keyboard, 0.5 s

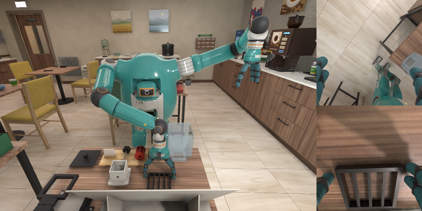R -5 583 519, -1 98 -19, 100 1 -2, 114, tips 0 -66 146, 12 65 147, -12 65 147. L 416 197 708, 0 100 0, -83 0 -56, 126, tips 0 75 145, 12 -74 147, -12 -74 147. Base. Camera 601, -1 41 91, 100 2 0

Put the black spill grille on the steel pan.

R> f1 x17 thumb 0 6 0 index 0 -11 0 middle 0 -11 0
